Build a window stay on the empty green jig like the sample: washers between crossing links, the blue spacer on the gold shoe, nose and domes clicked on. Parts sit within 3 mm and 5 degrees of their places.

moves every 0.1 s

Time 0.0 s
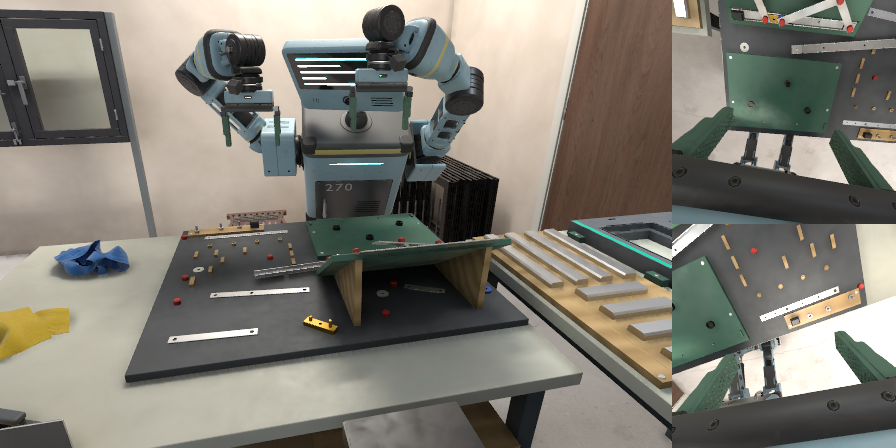C522 R450547494500600499400500494110e402506552 L527536478500600499400500493110e586517514

hold
R500498500 L500498500
R500494501e501494502 L500494501e499496501
R500489501e501488503 L500489501e499490502
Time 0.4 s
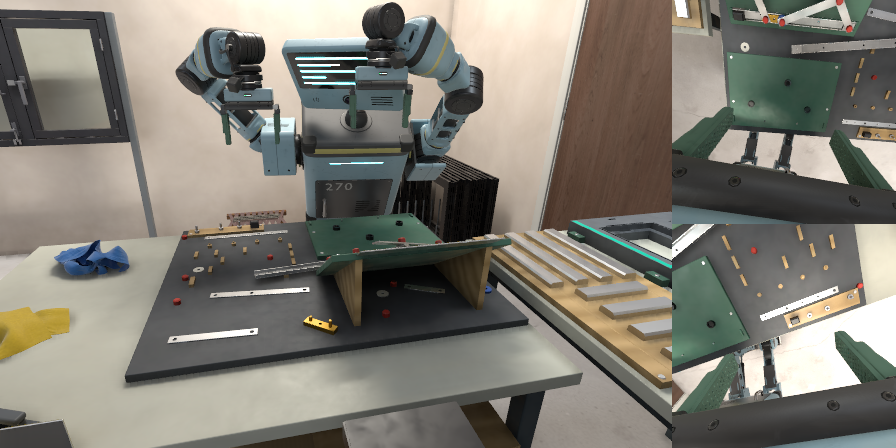C522 R450545494500600499400500494110e402505553 L527534478500600499400500493110e585516514

R500485501e501483503 L500485501e499484503
R500482500e502480503 L500481500e498481504
R500477500e503478503 L500477500e496478505
R500473500499500500500e504477503 L500473500499500500500e494477506
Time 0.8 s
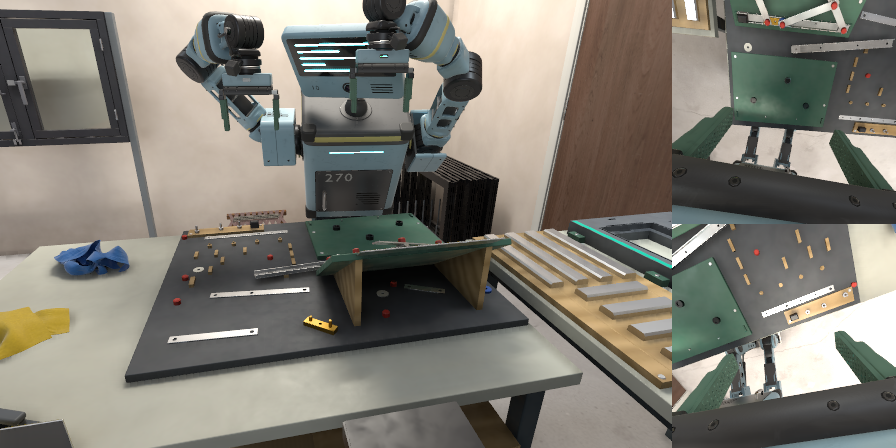C522 R450536494500600499400500494110e403497554 L527525479500600499400500493110e584508516

R500475500e503478503 L499476500e495478505
R500479500e502479502 L500479500e497479504
R500481500e502480501 L500480500e498480504
R500479500e502480502 L500479500e497479504
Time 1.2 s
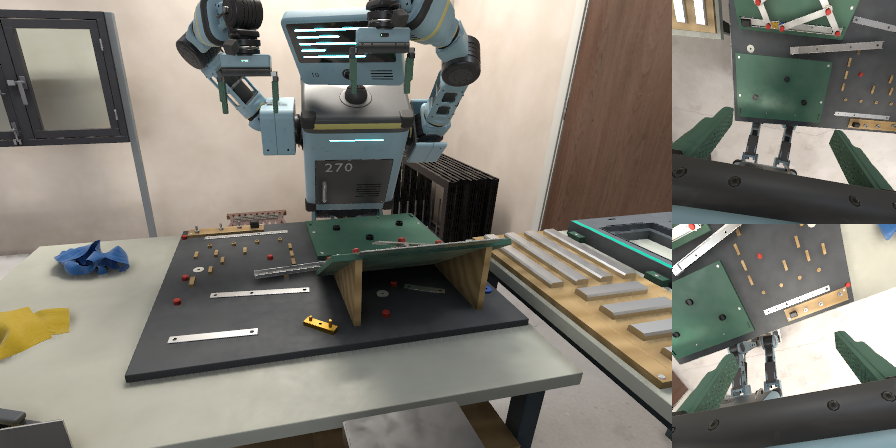C522 R450526494500600498400500494110e404488555 L527515479500600498400500493110e583499518

R500480500e502480502 L500480500e497480504
R500481500e502480501 L500481500e498481503
R500480500e502479502 L500480500e497480503
R500480500e502479502 L500480500e498479504
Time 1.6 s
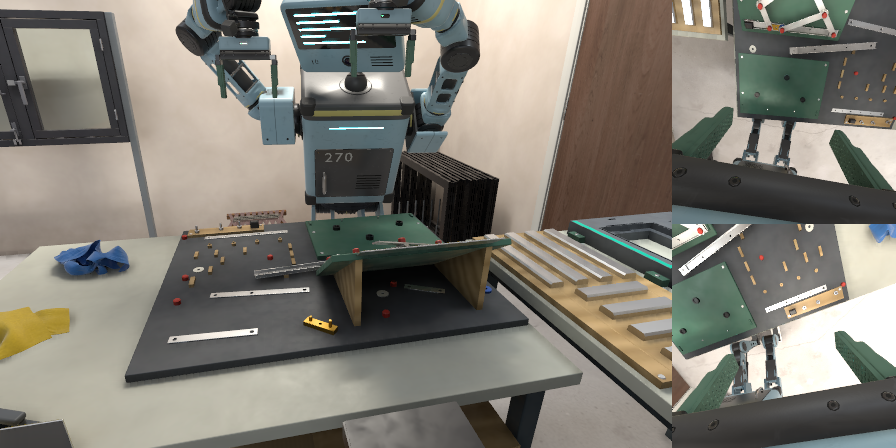C522 R450517494500600498400500494110e405479556 L527506479500600498400500493110e581490520

R500479500e502479502 L500479501e497479504
R500479500e501479502 L500479501e497479504
R500479501e501479502 L500479500e497479504
R500478500e502478503 L500478500e497478504
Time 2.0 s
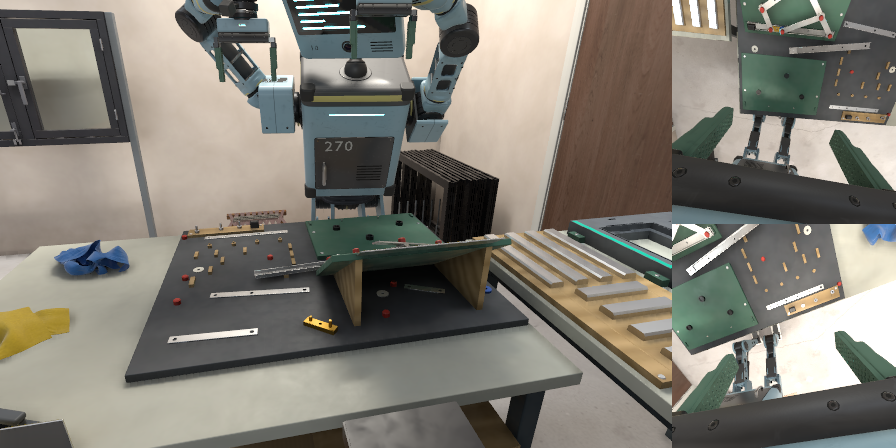C522 R450508495500600498400500494110e406470557 L527497479500600498400500493110e580481522

R500478500e502477503 L500478500e497478505
R500479500e502477503 L500479500e497479504
R500480500499500500500e501477504 L499480500e498480504
R500479500e502476504 L499478501499500500500e497478505
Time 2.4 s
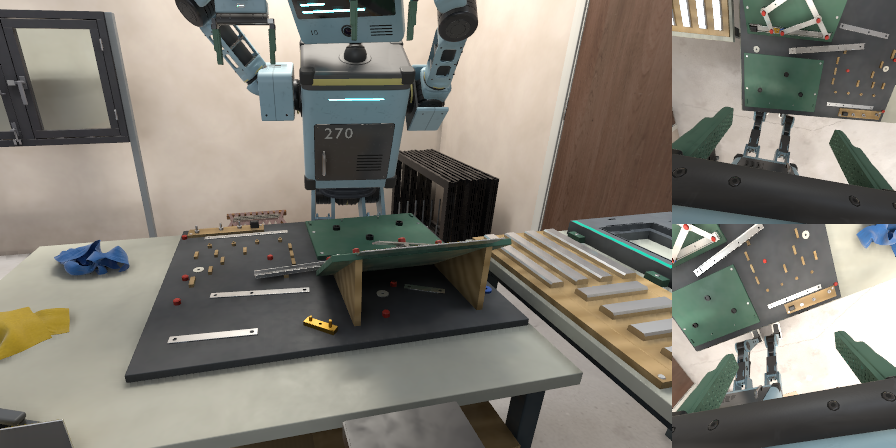C522 R450498495500600497400500494110e407459558 L527487479500600498400500493110e579471524

R500479501e502476503 L500478501e496479505
R500480501e503477503 L500480500500500500500e495480506
R500481500e503477502 L500482499e494481506
R500484499e503477501 L500485499e495482505
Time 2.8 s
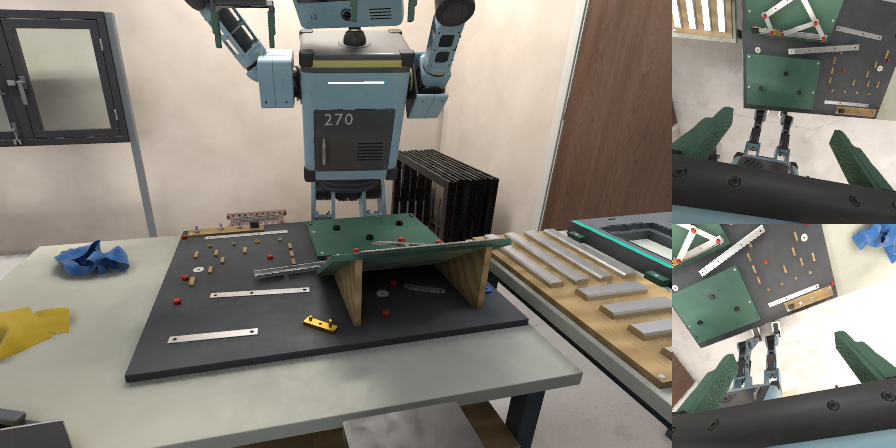C522 R450491495500600497400500494110e408449559 L527480479500600498400500493110e577462526

R500489498501500500500e503478501 L500489498501500500500e496484505
R500495497e503485499 L500495497e496490504
R500501497501500500500e501496497 L500501497501500500500
L500504498
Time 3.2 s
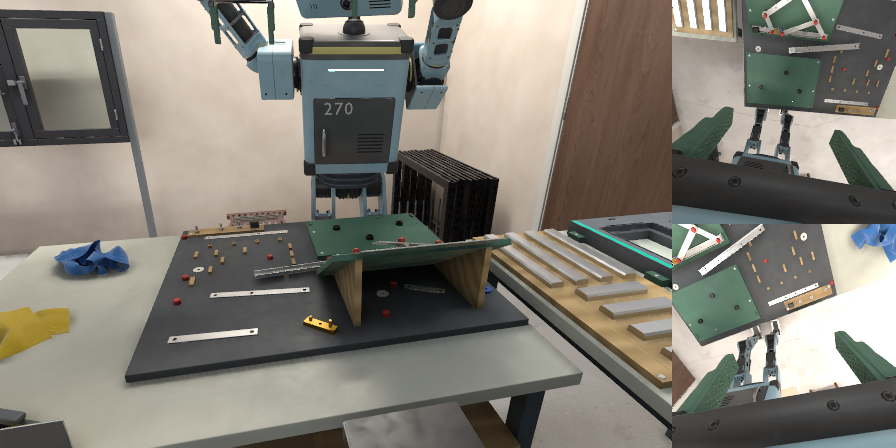C522 R450489494500600500400500494110e409443558 L527478478500600500400500493110e575458527

R500498500 L500498500
hold
hold
R493507504e489508501
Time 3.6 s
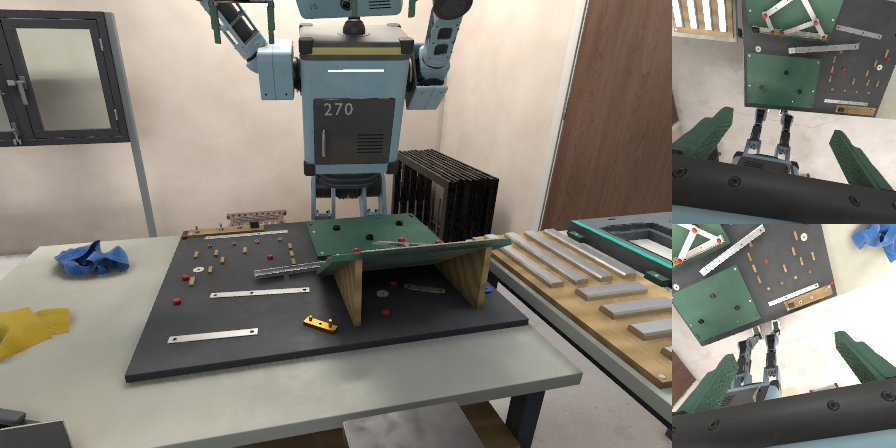C522 R450488494500600499400500494110e409443558 L527478478500600499400500493110e575458527

R485516508e476518501
R476526513e466526505
R470532516e464528511
R468537518
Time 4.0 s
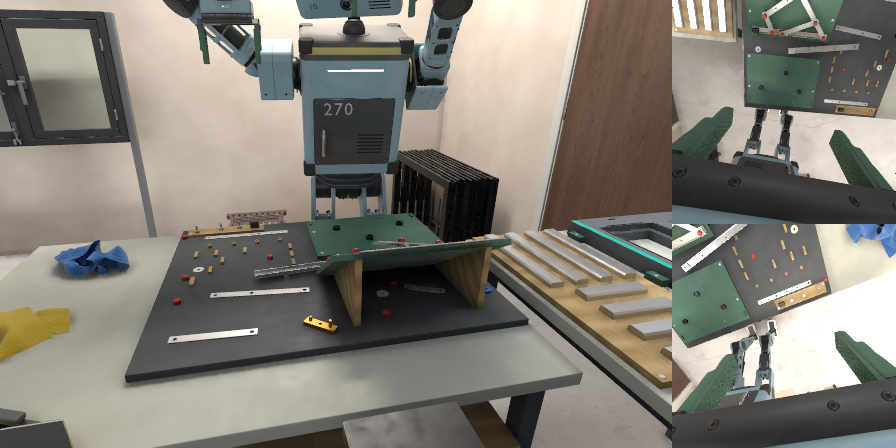C522 R439501500500600499400500494110e396453561 L527478478500600499400500493110e575458527

R468537518
R468536517
R468537517
R468537518
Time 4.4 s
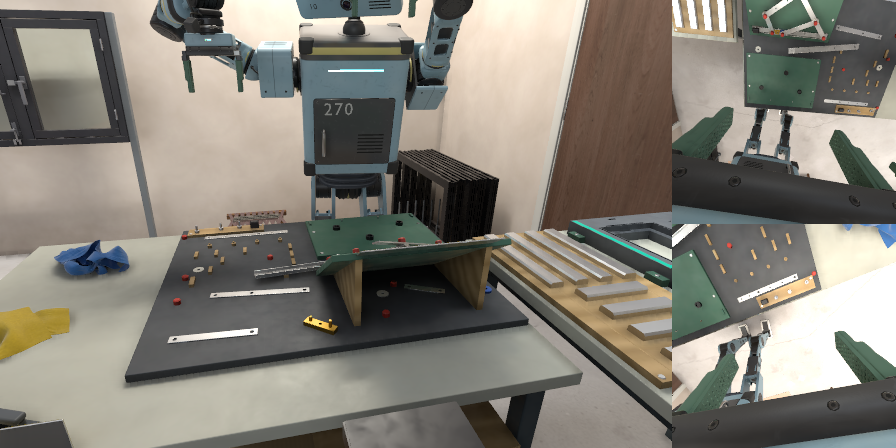C522 R427515506500600499400500494110e382469569 L527478478500600499400500493110e575458527

R468536518
R468535517e475568514
R470534516e481580509
R474530513e490578505
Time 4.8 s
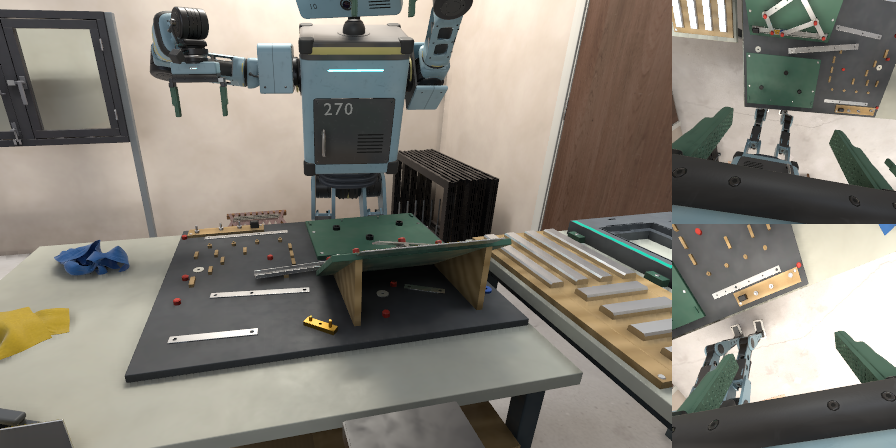C522 R412533514501600498400500494110e371498575 L527477478500600499400500493110e575458527

R479526511e498565505
R480523511e501546511
R478524512e502533518
R476526513e502527525
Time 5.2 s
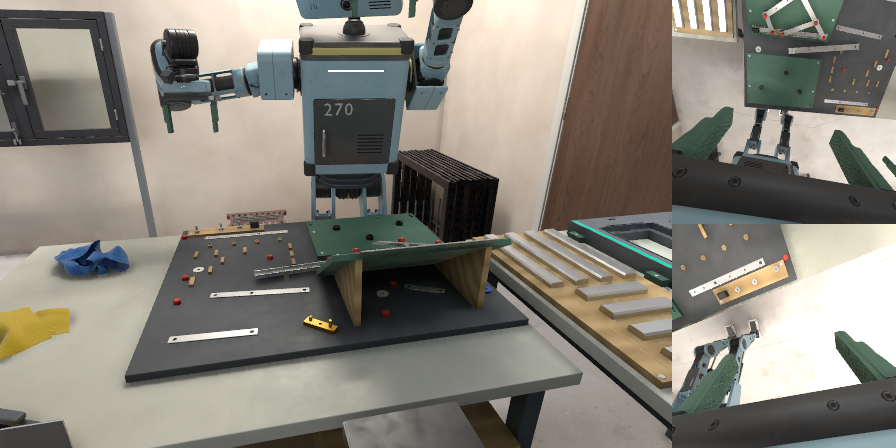C522 R403544519500600499400500495110e371521580 L528477478500600499400500493110e575459527

R473529514e504526529
R471533516e506525532
R469535516e506518536
R468538517e506509537
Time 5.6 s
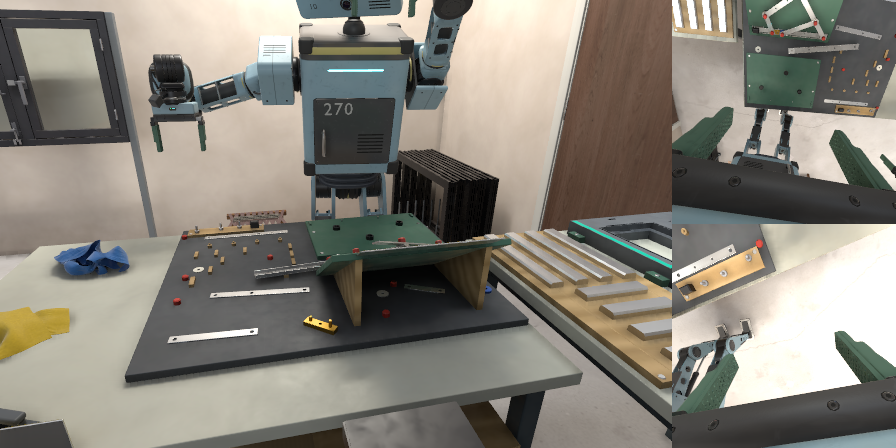C522 R390559526500600499400500495110e374531595 L527478478500600499400500493110e575458527

R468537517e505500537
R468537518e505494536
R469537518e506497529
R475528513
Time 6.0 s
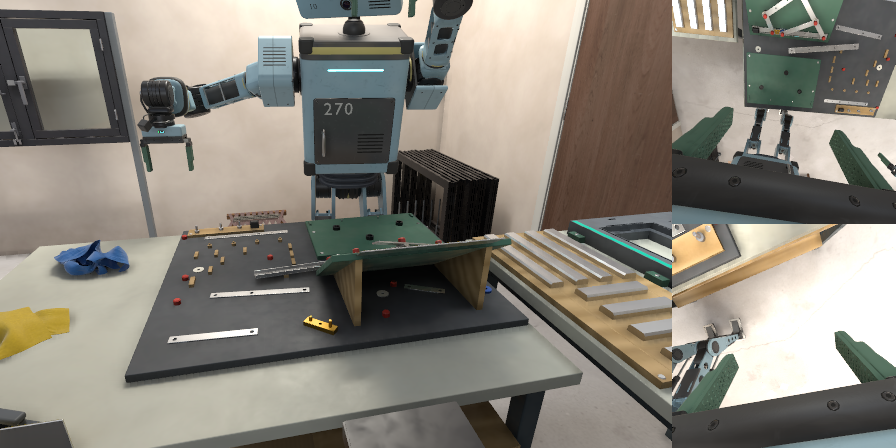C522 R378573533500600499400500495110e376531609 L527477478500600499400500493110e575458527

R483519508
R491510504
hold
R500500500
hold
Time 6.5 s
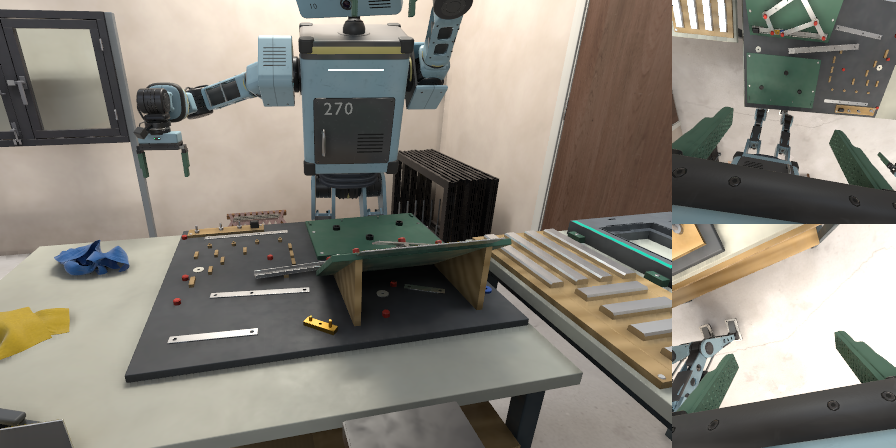C522 R373578535500600499400500495110e378532612 L527477478500600499400500493110e575458528

hold
Re497490500
Re495482500
Re495481501
